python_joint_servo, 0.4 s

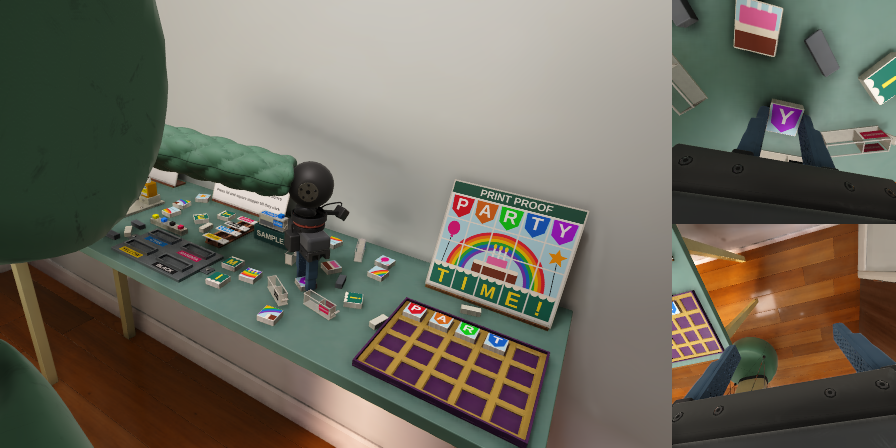R joints 119 68 -95 100 -76 109 -147, 697 -508 294, 0 0 -100, 0 -100 0, 110. L joints 106 50 -109 115 96 -80 30, 702 218 18, 0 0 -100, -53 -85 0, 35. Torso joints 454. Base. Camera 56 -213 511, 79 45 -42, 52 -85 7
right.servo_j([2.073, 1.195, -1.659, 1.739, -1.320, 1.905, -2.563])
right.gripper.move(0.110)
left.servo_j([1.846, 0.881, -1.895, 2.002, 1.682, -1.395, 0.527])
left.gripper.move(0.035)
torso.move(0.454)
base.move(0.000, 0.000, 0.000)

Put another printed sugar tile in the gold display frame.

left.servo_j([1.862, 0.883, -1.880, 2.001, 1.703, -1.419, 0.524])
left.gripper.move(0.030)
